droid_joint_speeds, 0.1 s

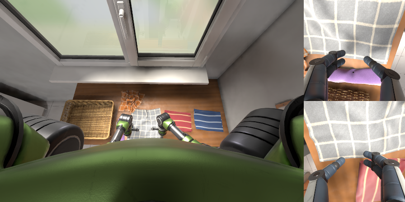R joints -39 -17 84 21 -95 35, 207 -79 48, 10 1 -100, 100 1 10, 44, tips 0 -31 146, 12 30 147, -12 29 147. L joints -14 -24 88 5 -98 9, 205 183 47, 10 0 -99, -99 9 -10, 44, tips 0 32 146, 12 -30 147, -12 -30 147. Torso joints 824. Base. Head 0 69. Camera 87 0 1054, 36 0 -93, 0 -100 0

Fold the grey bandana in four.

[0.28, 0.38, -0.39, -0.07, -0.19, -0.20, 0.65, 0.000, 0.000, 0.000, 0.000, 0.000, 0.000, 0.000, 0.000, 0.000, 0.09, 0.44, -0.41, 0.08, -0.19, 0.08, 0.65, 0.000, 0.000, 0.000, 0.000, 0.000, 0.000, 0.000, 0.000, 0.000, 0.000, 0.000, 0.000, 0.00, 0.00, 0.00]
